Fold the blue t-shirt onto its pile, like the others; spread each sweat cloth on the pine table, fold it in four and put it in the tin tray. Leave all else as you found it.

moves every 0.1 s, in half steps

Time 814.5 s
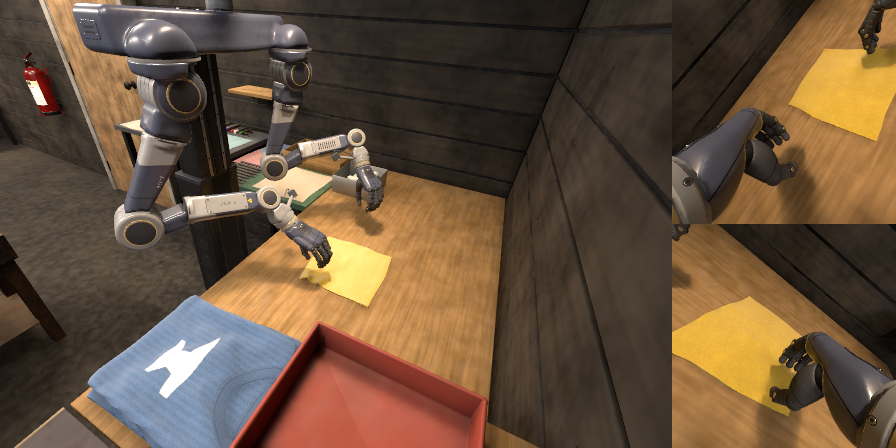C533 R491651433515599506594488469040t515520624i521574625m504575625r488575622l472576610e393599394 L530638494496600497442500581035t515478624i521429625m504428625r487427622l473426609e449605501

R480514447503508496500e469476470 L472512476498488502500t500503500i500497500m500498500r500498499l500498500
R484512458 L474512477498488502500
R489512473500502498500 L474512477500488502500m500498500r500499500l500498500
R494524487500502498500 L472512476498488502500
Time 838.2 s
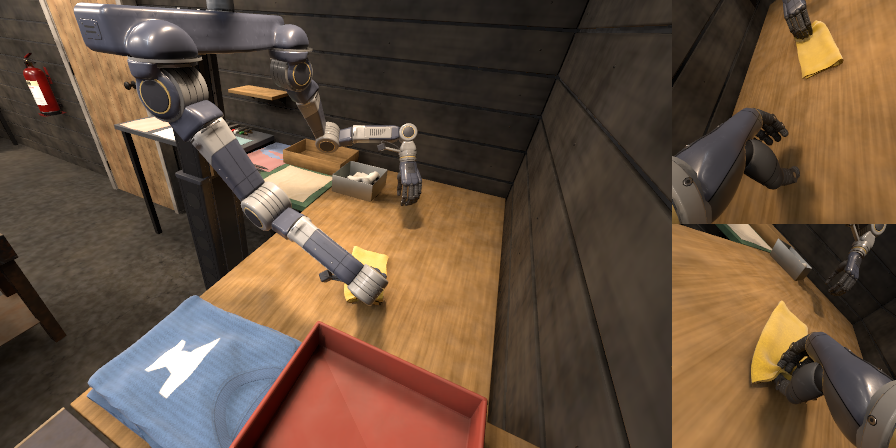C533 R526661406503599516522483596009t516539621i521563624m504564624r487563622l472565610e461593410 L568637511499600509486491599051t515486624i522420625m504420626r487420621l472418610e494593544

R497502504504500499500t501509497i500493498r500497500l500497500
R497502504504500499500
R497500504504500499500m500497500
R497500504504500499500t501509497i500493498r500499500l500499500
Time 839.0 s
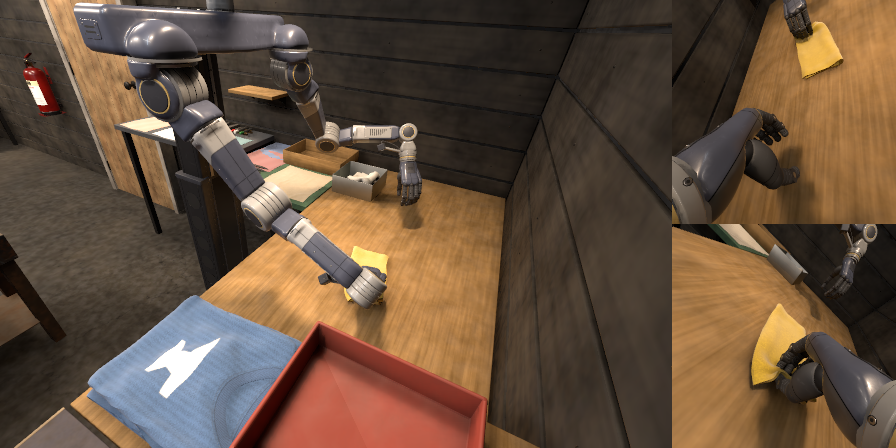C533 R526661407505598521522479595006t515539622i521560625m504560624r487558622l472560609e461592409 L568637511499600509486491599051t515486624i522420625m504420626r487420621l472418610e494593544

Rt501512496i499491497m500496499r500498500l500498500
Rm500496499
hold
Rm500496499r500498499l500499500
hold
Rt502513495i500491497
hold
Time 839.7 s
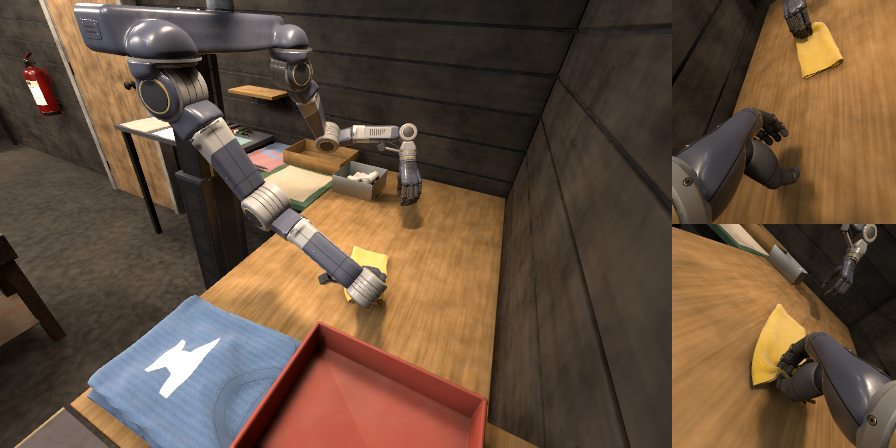C533 R526661407505598521522479595005t515540622i521560625m504559625r487556622l472558609e461592409 L568637511499600509486491599051t515486624i522420625m504420626r487420621l472418610e494593544

hold
Rl501499500
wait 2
R498496502498500502500
R497488504496500501500
R498478508491500502500m500496498e495508526
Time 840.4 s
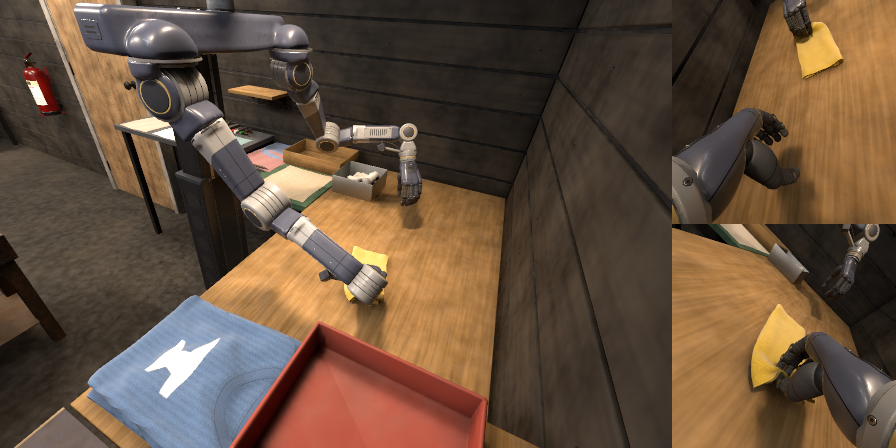C533 R526659408504598518522481596004t516540622i521560625m504559624r487556621l473557609e461593410 L568637511499600509486491599051t515486624i522420625m504420626r487420621l472418610e494593544

R498466510487502504500i499490497r500499500e492508533
R499460516485502503500
R502456523483502503500
R502458531483502505500m501496499
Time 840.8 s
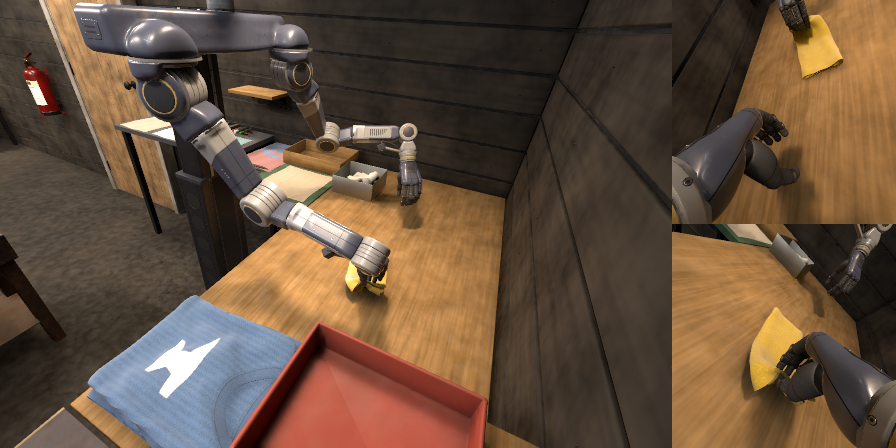C533 R527650412502600506524494597004t515540622i521559625m504558624r487555621l473557609e458595417 L568637511499600509486491599051t515486624i522420625m504420626r487420621l472418610e494593544

R505460536483502505500r500499500
R506464542483502505500t502514495l500499500
R505466546483502505500
R507472550483502503500
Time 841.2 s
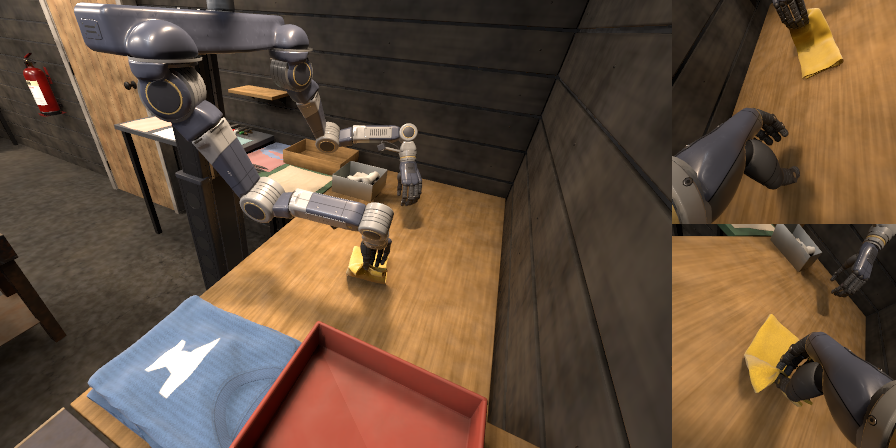C533 R528643421498600492525508596003t515540623i521559625m504557624r487555621l473556609e456596423 L568637511499600509486491599051t515486624i522420625m504420626r487420621l472418610e494593544

R507478548485502503500i500490497m500496499r500499500
R502488529491502502500
Rt502515494l500499500
Rr500499500
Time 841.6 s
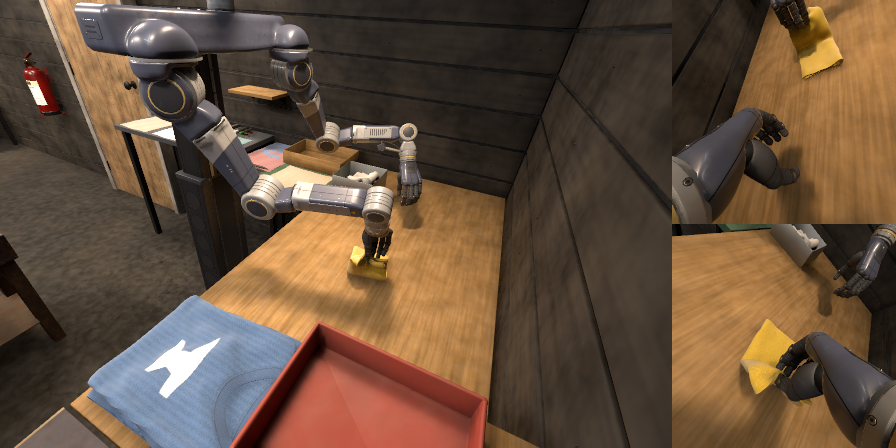C533 R529641426496599487526514596003t516539623i521558625m504557624r487554622l473556609e455596426 L568637511499600509486491599051t515486624i522420625m504420626r487420621l472418610e494593544

Ri499490497
hold
Rt502516494
Rm500496499r500499500l500499500
R500498512496500501500t502517494
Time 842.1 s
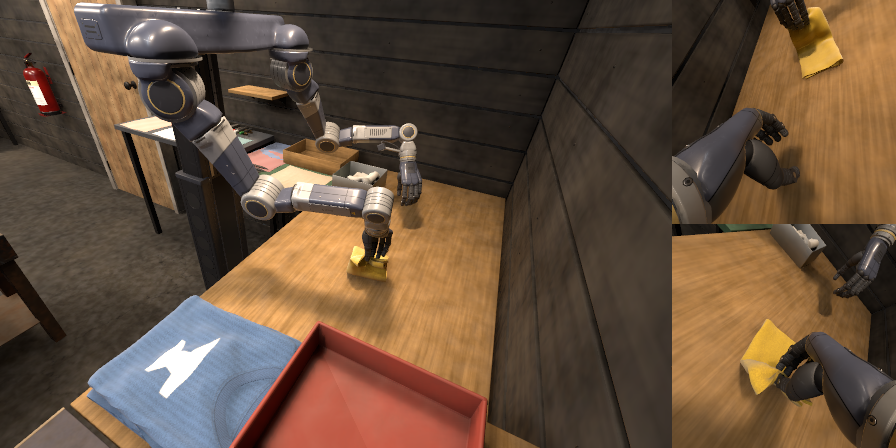C533 R529641426497599487526513596003t515539623i521558625m504557625r487553622l473555609e455596426 L568637511499600509486491599051t515486624i522420625m504420626r487420621l472418610e494593544

R504494533489502504500i499490496
R507494550483502503500i499489496m500495498r500499500
R508500554481502504500l500499500
R506506552483502505500t502518493
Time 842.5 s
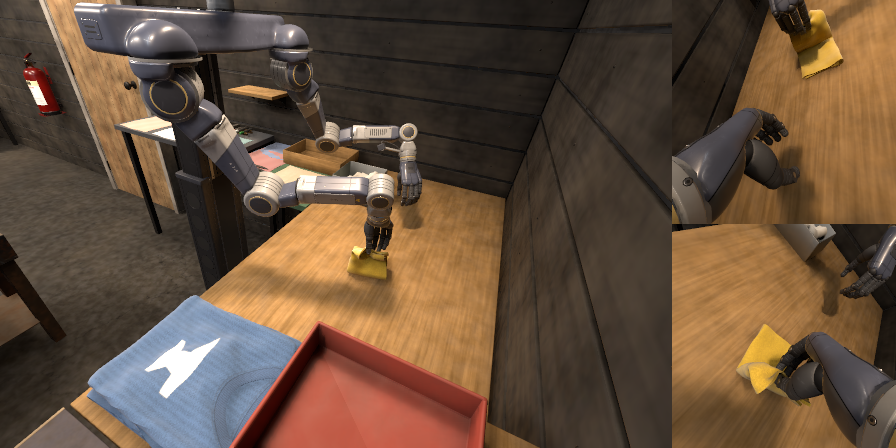C533 R531640434494597478527523594003t515539624i520558625m504556625r487552622l473554609e456595430 L568637511499600509486491599051t515486624i522420625m504420626r487420621l472418610e494593544

R507512548483502505500
R506518544483502505500e513486527
R504524540483502505500
R503530535483504505500
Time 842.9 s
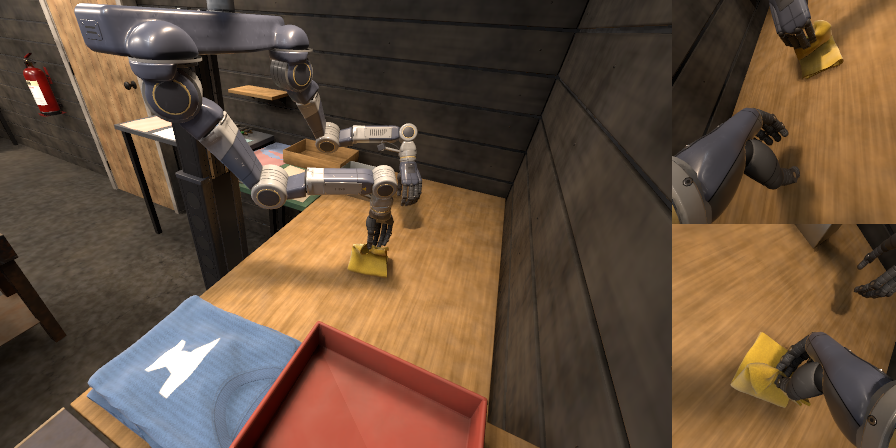C533 R533645445488592463527538588003t515539624i520557625m504556625r487552622l473553609e459592435 L568637511499600509486491599051t515486624i522420625m504420626r487420621l472418610e494593544

R502532529483504503500
R502534523485502503500
R501534516487500504500
R500528508489500504500
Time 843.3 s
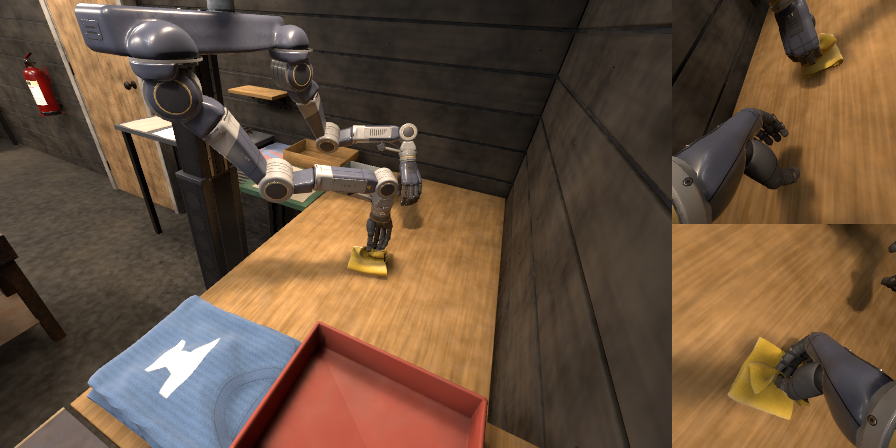C533 R534652450484587453527550582003t515538624i520557625m504556625r487552622l473553609e463589438 L568637511499600509486491599051t515486624i522420625m504420626r487420621l472418610e494593544

R497520504491502502500
R498512500r500499500
R496504499498500500500
hold
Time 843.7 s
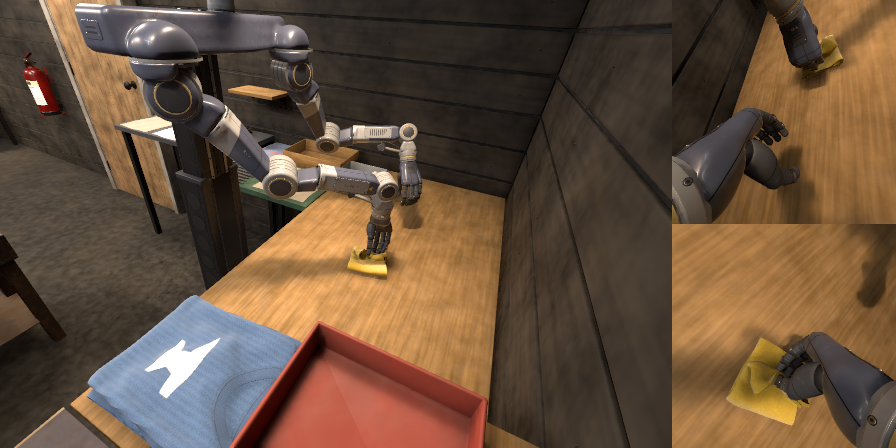C533 R534655450483584449527554580003t515538624i520557625m504555625r487551622l473553609e465587438 L568637511499600509486491599051t515486624i522420625m504420626r487420621l472418610e494593544

hold
hold
R495496493
R494494489
R494496487
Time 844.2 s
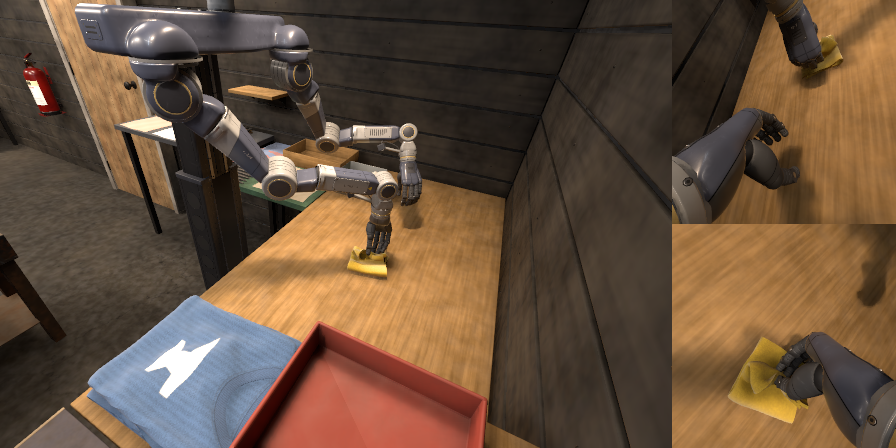C533 R533655449483584449527554580003t515538624i520557625m504556625r487551622l473553609e464588438 L568637511499600509486491599051t515486624i522420625m504420626r487420621l472418610e494593544

R494498487
hold
R497498495
hold
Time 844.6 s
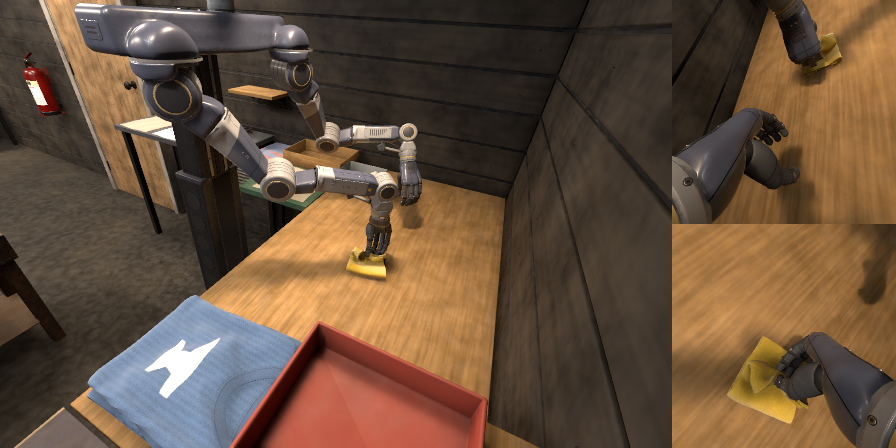C533 R533655447483584449527554580003t515538624i520557625m504556625r487551622l473553609e463588437 L568637511499600509486491599051t515486624i522420625m504420626r487420621l472418610e494593544

hold
R498500508509500496500
R499502514518500493500t502513495i500493498m500498499r500503500l500502500
R501502516522500494500t501501499i501500500m500503500r500508500l499508500
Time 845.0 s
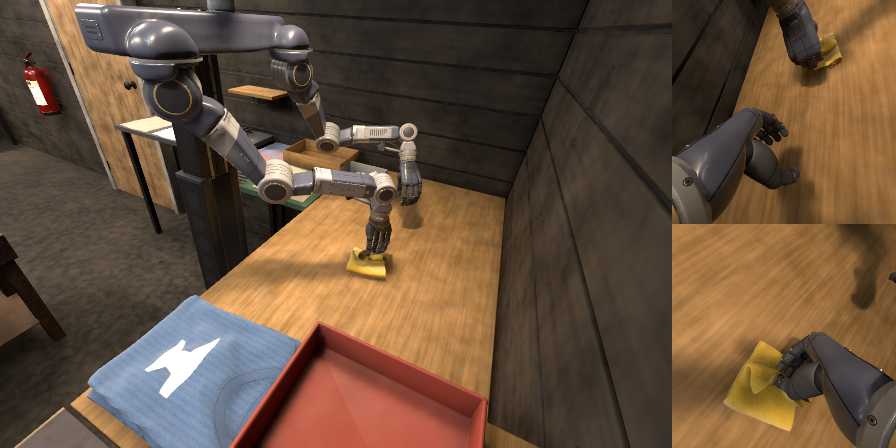C533 R533655449485588455528548583003t515538624i520557625m504556625r487552622l473554609e462590437 L568637511499600509486491599051t515486624i522420625m504420626r487420621l472418610e494593544

R503502517522500492500t500495500i501503500m500505500l499508500
R502500519522500492500t500490501i500508500m500509501r501508500l499510500
R502500519522500494500t500493501i500505500m500506501r500505500l501505500
R506498520522500494500t500491500i500507500m500507500r500508500l501508500
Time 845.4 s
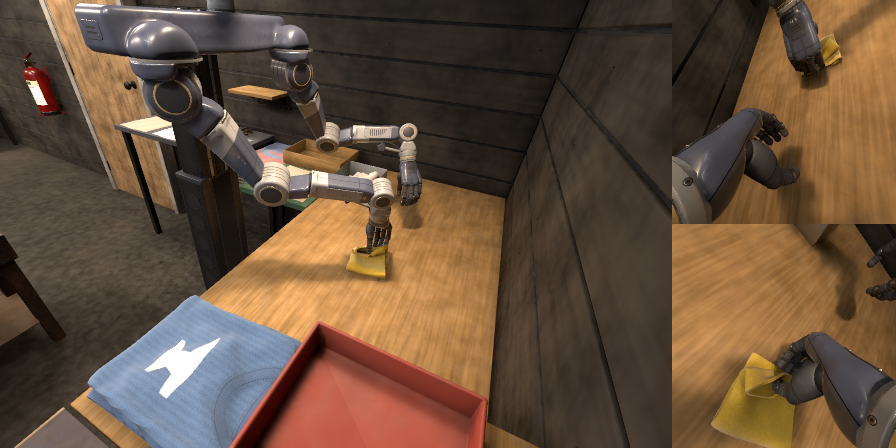C533 R535656455490595472530530591020t515530625i521564625m504564625r488562622l472565609e460591436 L568637511499600509486491599051t515486624i522420625m504420626r487420621l472418610e494593544

R506498522522500492500t500496500m500504500
R504500519522500492500i500502500
R501500516520500494500r500502500
R502498519513500496500
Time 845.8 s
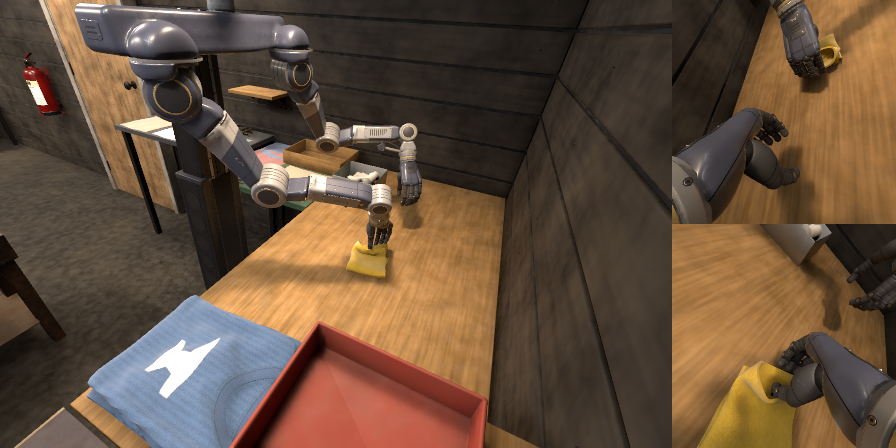C533 R536656459495599487531514594026t515526625i521567625m504568625r487568622l473570609e458592436 L568637511499600509486491599051t515486624i522420625m504420626r487420621l472418610e494593544

R504498521
R506498524
R504498523
R504498523
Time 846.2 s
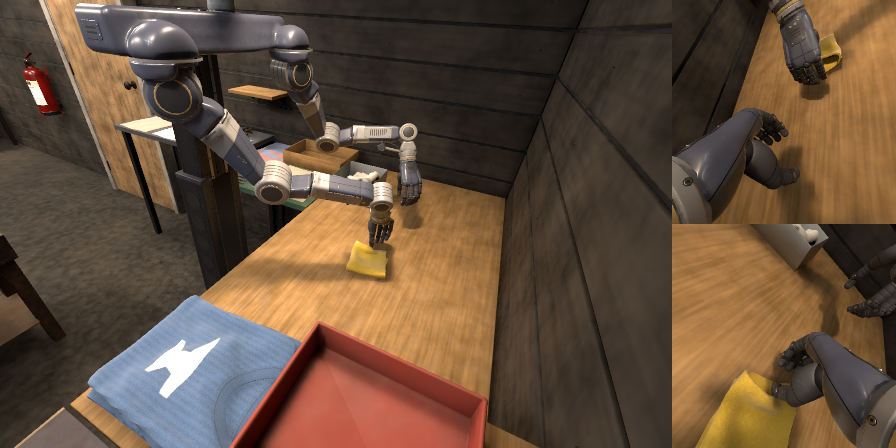C533 R538656465495599488531513594026t515526625i521567625m504568625r487568622l473570609e460591437 L568637511499600509486491599051t515486624i522420625m504420626r487420621l472418610e494593544

R504498523t500498500i500502500m500502500r500502500l500502500
R506488522
R504476519t500496500i500504500m500503500r500503500l500503500
R501462515
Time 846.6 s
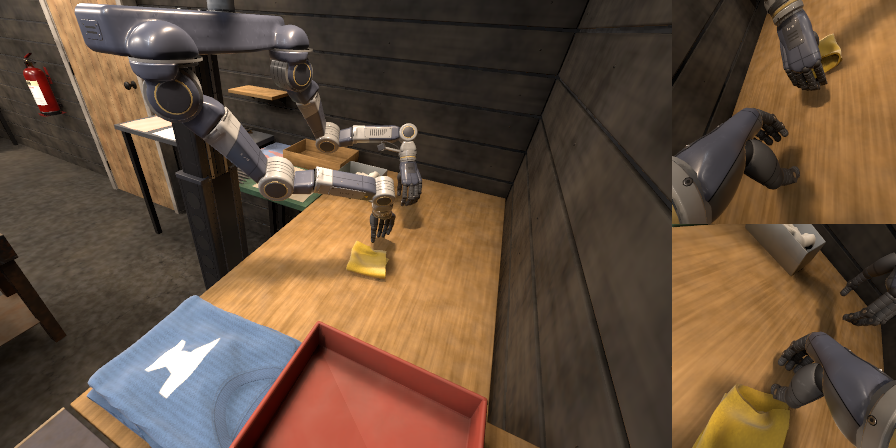C533 R540653470495599488531513594032t515523625i521570625m504570625r487571622l472573609e462589439 L568637511499600509486491599051t515486624i522420625m504420626r487420621l472418610e494593544

R499448506t500497500i500503500m500503500r500503500l500503500
R496432497t500498500i500503500m500503500r500503500l500503500
R494430489t500498500i500502500e496498509
R494456491e498496508
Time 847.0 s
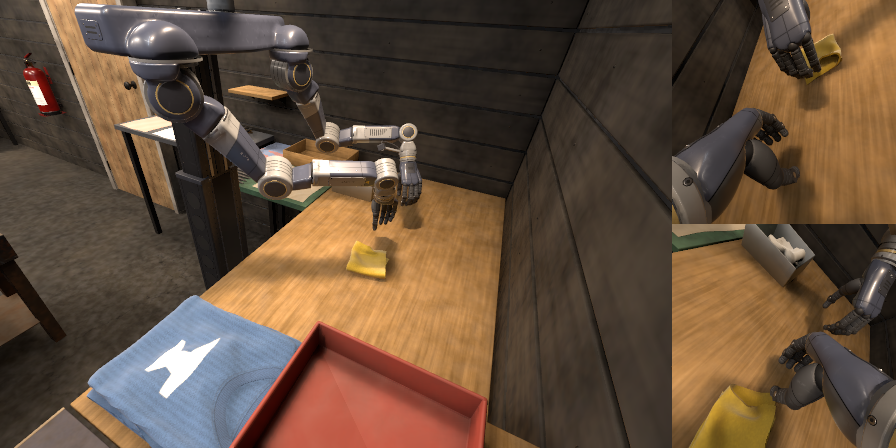C533 R540639469496599488531513594037t515521625i521573625m504573625r487574622l472576609e461589441 L568637511499600509486491599051t515486624i522420625m504420626r487420621l472418610e494593544

hold
R496498499 L498498500
R498498498
R497498495t500503500i500497500m500497500r500497500l500497500
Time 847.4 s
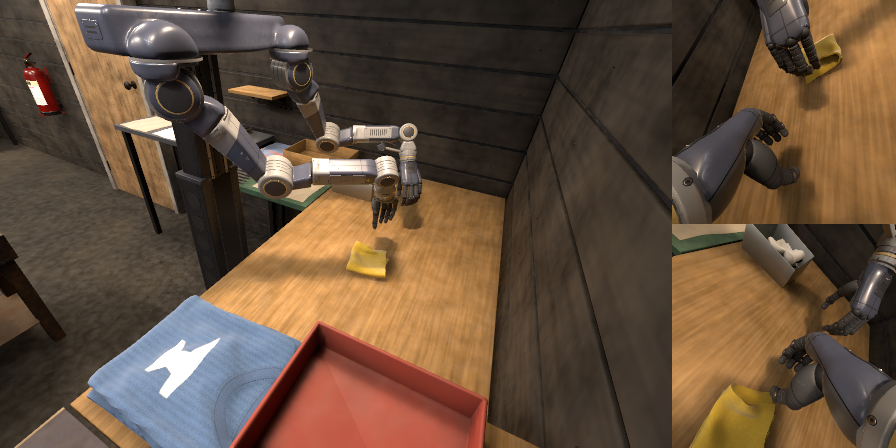C533 R539638469495599488531513594038t515520625i521573625m504573625r487574622l472576609e461589441 L568637511499600509486491599051t515486624i522420625m504420626r487420621l472418610e494593544

R494502478t501506499i500498500m500498500
R488506457502500502500t500503500i500497500m500497500r500497500
R484512436501500504500t500504500m500499500r500498500l500498500
R481514419501498506500t501508498i500496499m500497499
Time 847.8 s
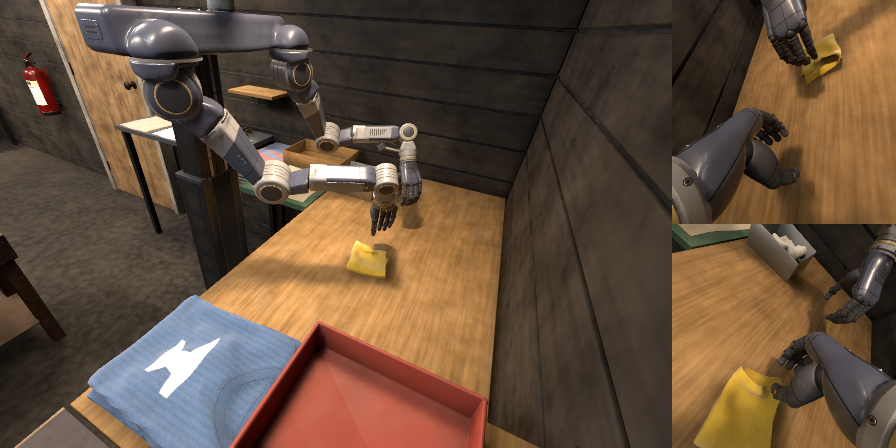C533 R538640460493599488531513594031t515525624i521570625m504571625r487570622l472573609e460591438 L568637511499600509486491599051t515486624i522420625m504420626r487420621l472418610e494593544

R480514413501498506500t500502500i500499500m500499500
R480514415501500506500t500497500
R478516414501500506500
R480514417501498506500
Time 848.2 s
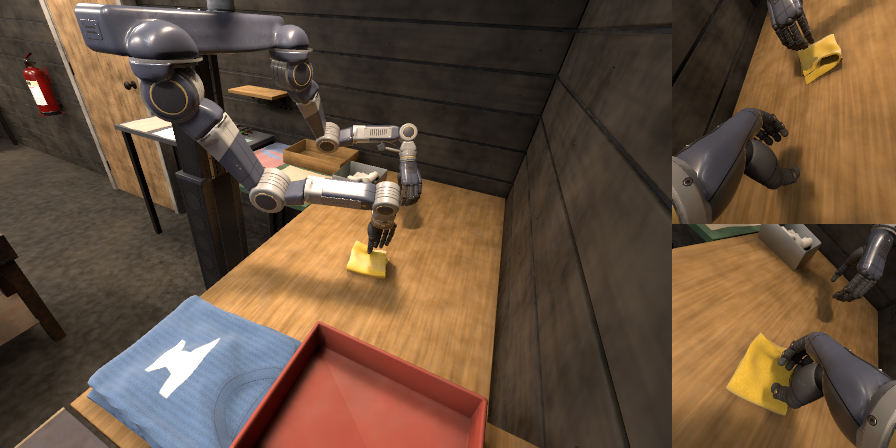C533 R533643441489599489530514595029t515525624i521569625m504570625r487570622l472572609e459593430 L568637511499600509486491599051t515486624i522420625m504420626r487420621l472418610e494593544

R483512431501498504500
R488512449501500504500
R491526472e507496493
R496538491
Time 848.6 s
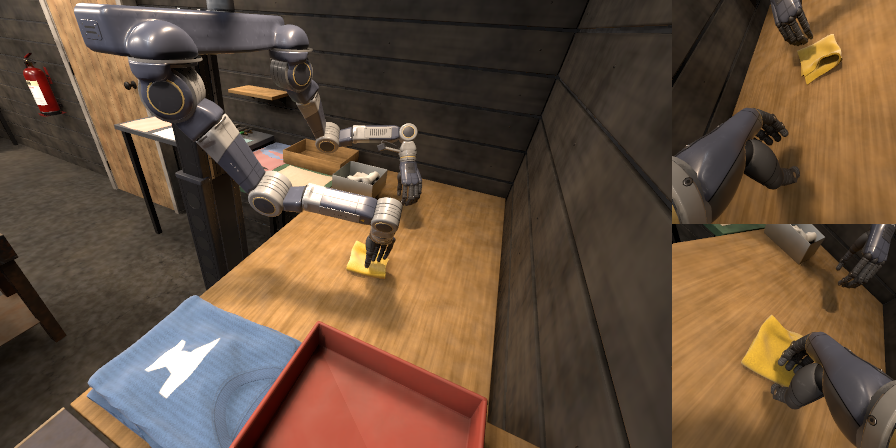C533 R531649429486598490529514595030t515524624i521569625m504570625r487570622l472572609e460593426 L568637511499600509486491599051t515486624i522420625m504420626r487420621l472418610e494593544

R498536502
R498526500
R498520500
R496516499
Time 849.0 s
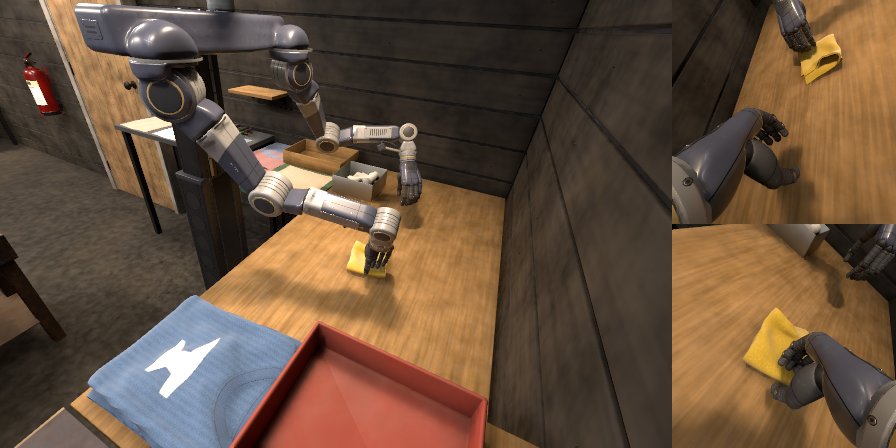C533 R531655430486598490529514595030t515524624i521569625m504570625r487570622l472572609e461593426 L568637511499600509486491599051t515486624i522420625m504420626r487420621l472418610e494593544

R494506497
R495500493500502498500
R494498489500504498500
R492500486500506500500
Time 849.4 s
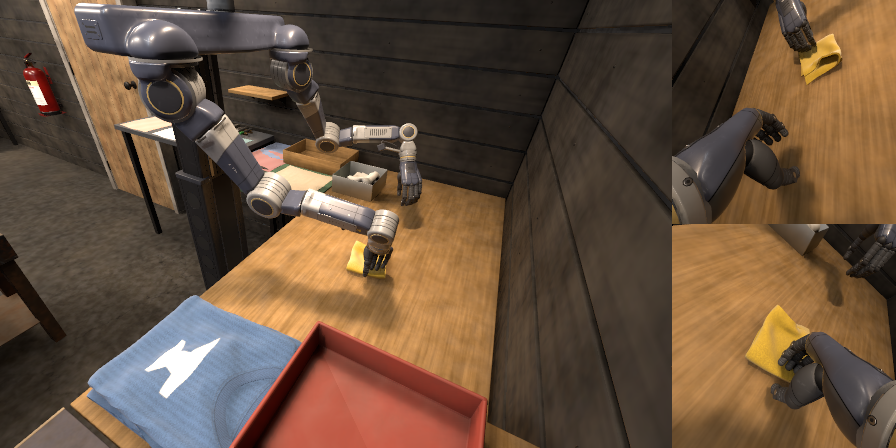C533 R530656428486599490531514594030t515524624i521569625m504570625r487570622l472572609e459594425 L568637511499600509486491599051t515486624i522420625m504420626r487420621l472418610e494593544

R492498486500506500500
R492498486500506500500
R492500486500506500500
R492500486500504500500
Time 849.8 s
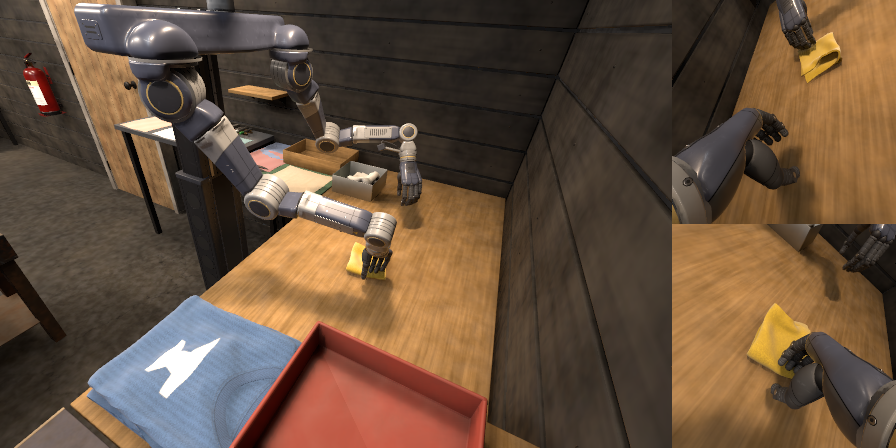C533 R529656425485599491535514593030t515524624i521569625m504570625r487570622l472572609e458595425 L568637511499600509486491599051t515486624i522420625m504420626r487420621l472418610e494593544

R494498489500504500500
R496498491
hold
hold
hold
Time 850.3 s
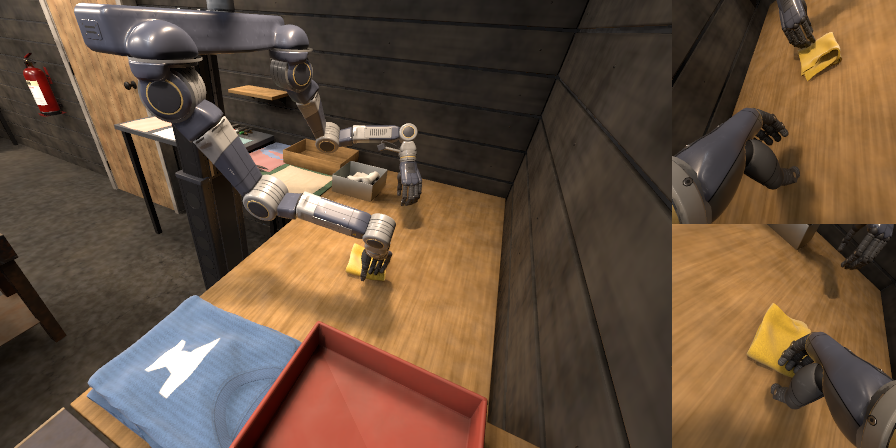C533 R529656424485599491536514592030t515524624i521569625m504570625r487570622l472572609e458595424 L568637511499600509486491599051t515486624i522420625m504420626r487420621l472418610e494593544

R496490499t500499500i500501500m500501500r500501500l500501500 L491498486t500502500i499499500m500498500r500498500l500498500
R496478499t500497500i500503500m500503500r500503500l500503500 L483498470500502500500
R496470497m500502500 L476498455500504500500t500501500i500499500
R495464493500502500500t500497500i500503500m500503500r500503500l500503500 L470498443500506500500
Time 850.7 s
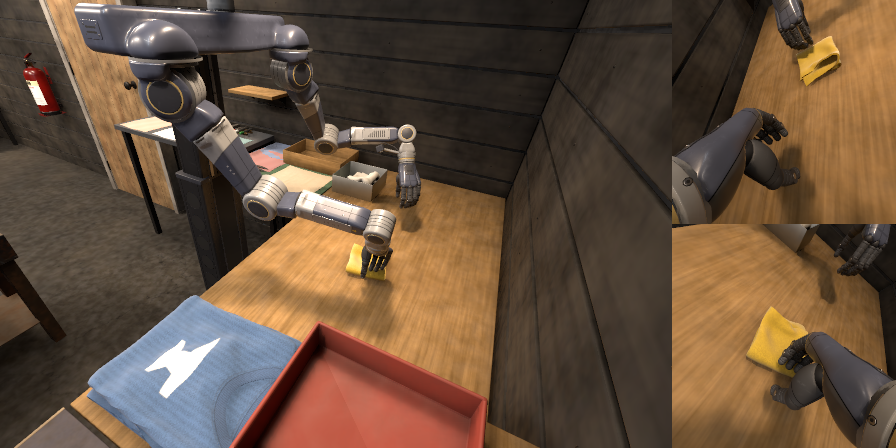C533 R528652424485599491536514592035t515522624i521572625m504572625r487572622l472574609e457595425 L565637505499600509487491599054t515488624i521419625m504419626r487418621l472416610e492595543

R492464490500508498500 L464498432502506500500
R486468487501514496500t500497500i500503500m500503500r500503500l500503500 L460498423502508498500
R479472482501520496500 L456500414502508498500
R472472476499522494500t500496500i500503500m500503500r500503500l500504500 L453500407502508500500e498510477
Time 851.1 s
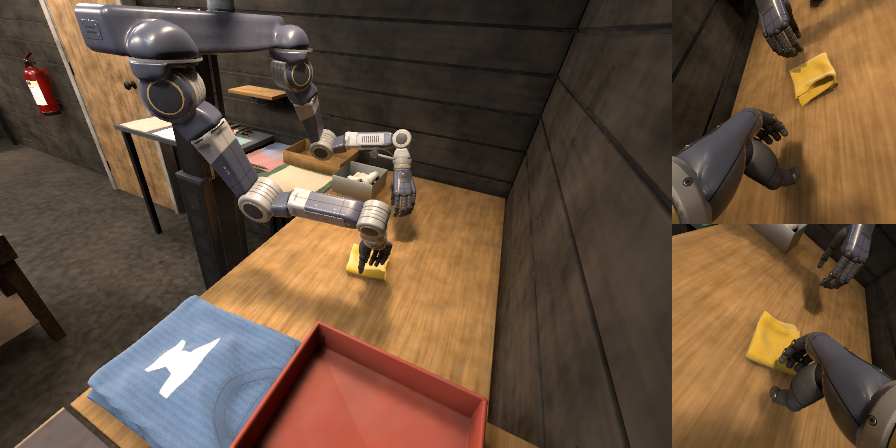C533 R527645421487599492544513589040t515520624i521574625m504574625r487575622l472577610e453598425 L558637491500599510492490599054t515488624i521419625m504418626r487418621l472416610e489599537

R465474471499524494500 L453500407502510500500e504506480
R459476468501526494500t500496500i500503500m500504500r500503500l500503500 L456500412502510500500e506504479
R454480465501526494500r500503500 L458500414500510500500e509504477
R450482462501524494500t500497500i500504500m500503500r500504500l500503500 L459502419500510500500e512502478
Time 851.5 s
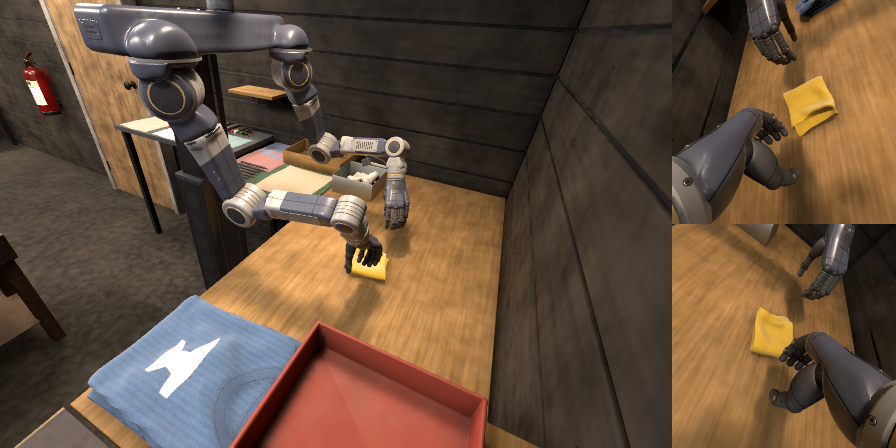C533 R519640415490599495561510579047t515516624i521577625m504578625r487578622l472580610e442603425 L549637471500599512499488599054t515488624i521419625m504418626r487418621l472416610e490600532

R450482462501524494500 L462502425502510498500e516500479
R450482464499524494500t500496500i500504500m500503500r500503500l500504500 L465502430502510498500e520498480
R452480466499526494500 L466502434500508500500e522496480
R453480468501526496500t500497500i500503500m500503500r500503500l501503500 L469504441500508500500
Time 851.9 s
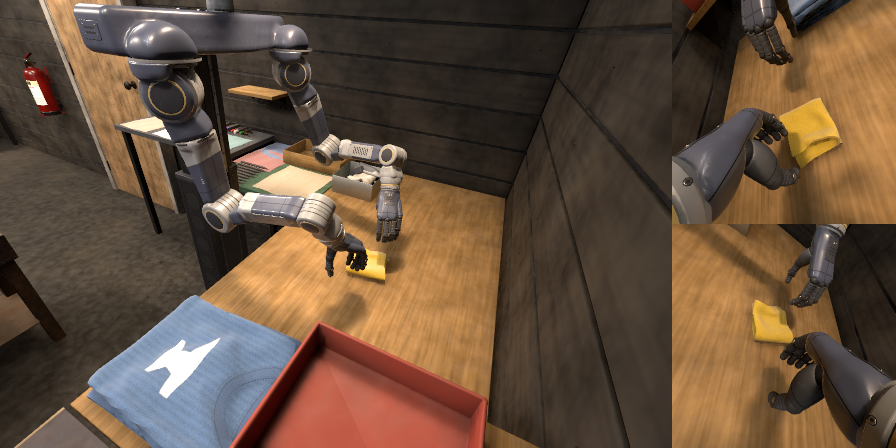C533 R507635406495600496577506564055t515512624i521582625m504582625r487582622l472585610e429606424 L540638453501599514507486599054t515488624i521419625m504418626r487418621l472416610e495599527

R455480471500524498500t500498500m500503500r500503500 L472504446502510500500
R457480471500526498500t500497500i500503500m500503500r500504500l500503500 L473504448502510498500
R457480471500526498500m500503500 L475504452500510498500
R455480471500526498500t501497500i500503500m500503500r500503500l500502499 L475506459500510500500
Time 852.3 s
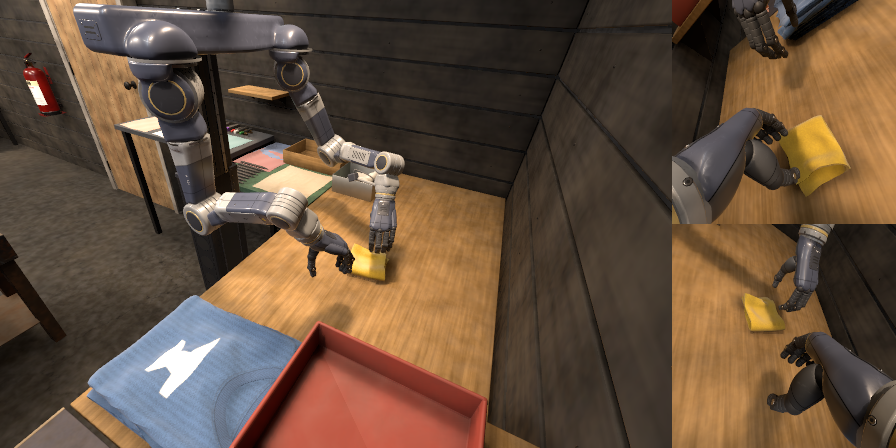C533 R498631399497600498588504548061t514509624i521585625m504585625r487586622l472589609e418608421 L534639441503599515515484598054t515488624i521419625m504418626r487418621l472416610e500598522

R452480472500526498500t501497500i500503500m500503500l500502499 L481506464500508500500
R452480472500526498500t500497500i500503500m501503500r500503500 L484506468502508500500
R452480472502526498500t500497500i500503500m501503500r500503500l500505499 L485506475502510500500
R452480474502526498500t500497500i500503500m500503500r500503500l499506498 L486508477500510498500
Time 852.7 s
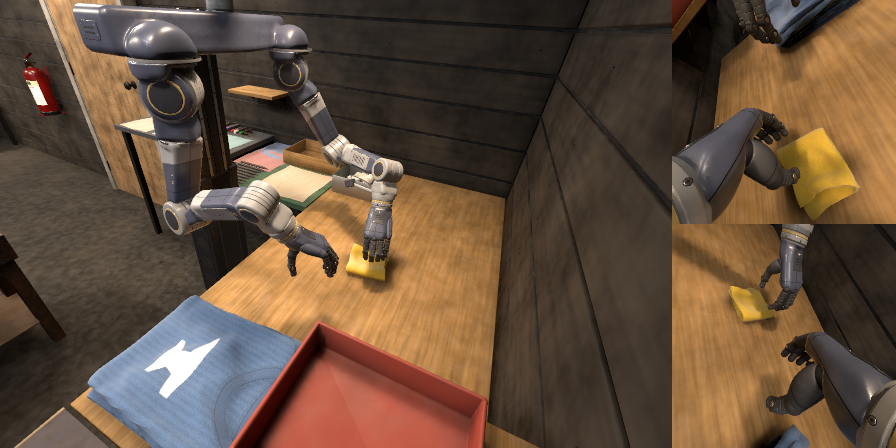C533 R488626393498600499596502529068t515505624i521589625m504589625r487589622l473588609e406607419 L531641434504599517522483596054t515488624i521419625m504418626r487418621l472416610e504596518

R450480474500524498500t500497500i500503500m500503500r500503500 L491508482500508498500
R450482476500524500500t500497500i500503500m500503500r500503500l500503499e444486493 L492508488502510500500
R455484479500524500500t500497500l500502499e450486494 L493510495502508500500
R461486480500520498500t500497500i500502500m500502500r500502500l500502499 L496510497500506500500
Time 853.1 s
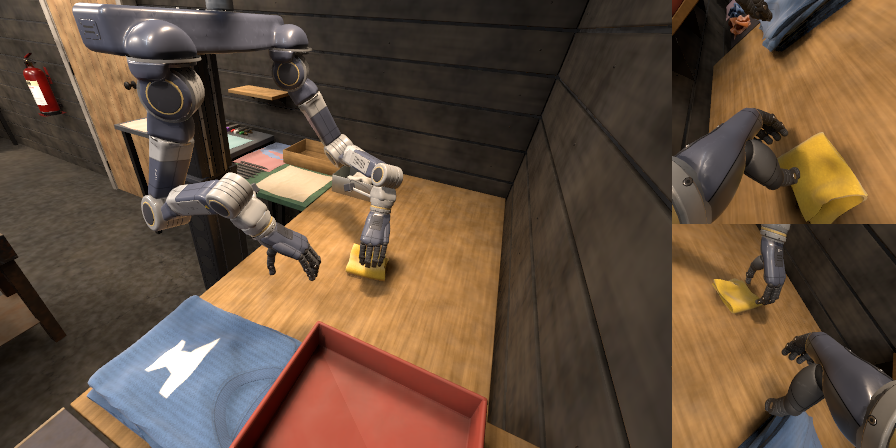C533 R479623388499600500599501512074t515502624i521592625m504592625r487593622l472594608e394604418 L529643431505598518528482594054t515488624i521419625m504418626r487418621l472416610e506595515

R465488483500516498500 L498518500500504500500
R470490488500514500500t500498500i499502500m500502500r500502500 L500526500
R477492491500512500500 L498526502
R483494495500508500500i500501500 L498520502
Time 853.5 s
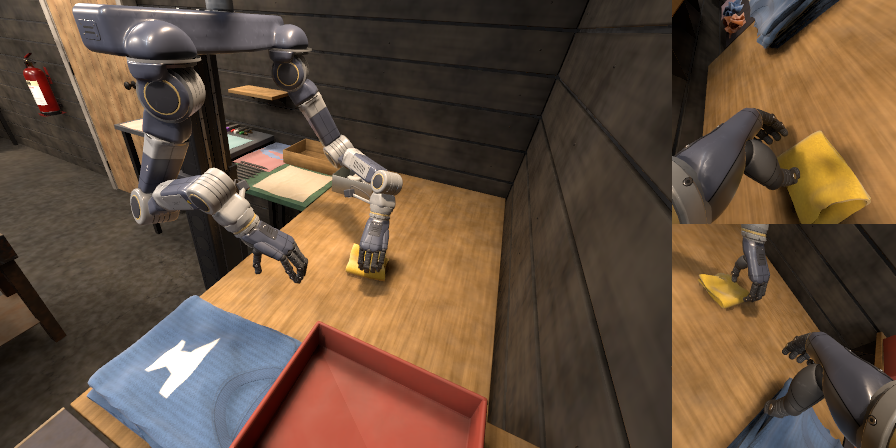C533 R471620384500600500600500499080t515499624i521594625m504594625r487595622l473592608e387602420 L529648430505598518530481594054t515488624i521419625m504418626r487418621l472416610e505596514

R490498498 L500512502
hold
hold
L498498502
hold
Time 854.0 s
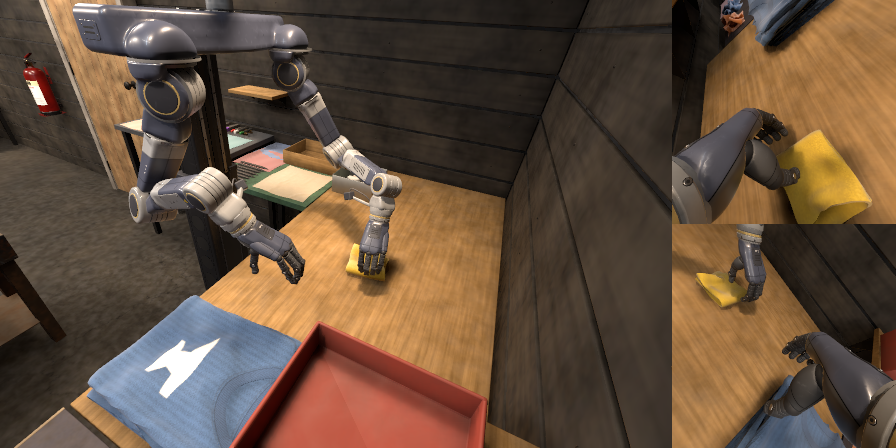C533 R470620383500600500600500497080t515499624i521594625m504594625r487595622l473592608e387601420 L529650430505598518530481594054t515488624i521419625m504418626r487418621l472416610e505596514

L498510502
L499532504
L499540504
L500534502e500500498
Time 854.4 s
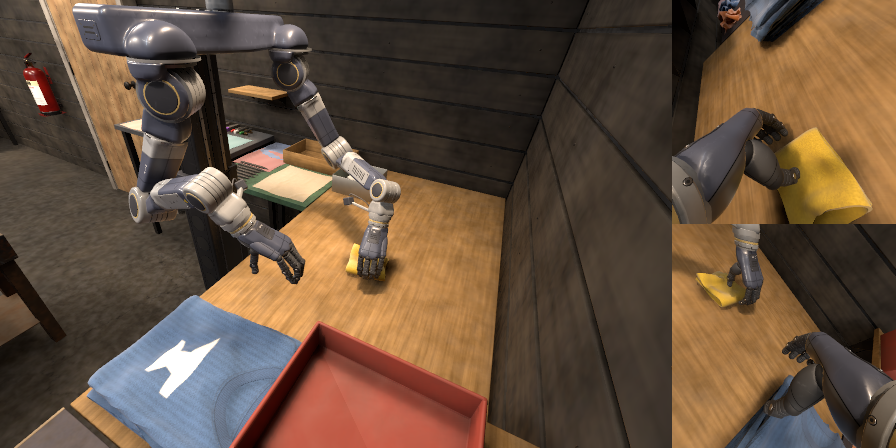C533 R470620383500600500600500497080t515499624i521594625m504594625r487595622l473592608e387601420 L529655431505598518530481594054t515488624i521419625m504418626r487418621l472416610e503597514

L500526500
L500520500
L498512502t500497500i500501500m500501500r500506500l500507500
Lt501492500i500504500m500502500
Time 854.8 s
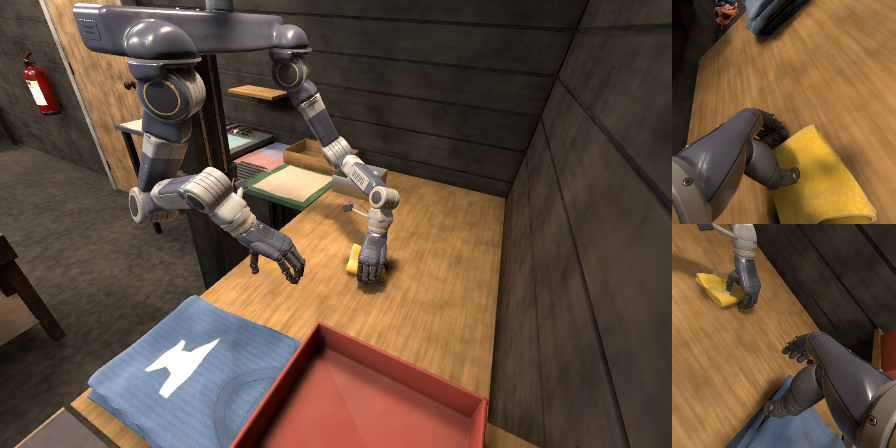C533 R470620383500600500600500497080t515499624i521594625m504594625r487595622l473592608e387601420 L529660430505598518530481594053t515487624i521419625m504418626r487419621l472418610e503597513

L499500504500500498500t500498500i500501500m500501500l500504499
L499500506502500498500t501492499i500504499m500503499r500503500l500502499
L499500506t501487498i500506499m500505499r500503500l500502500
L501500506504500499500t501500500i500501500m500501500
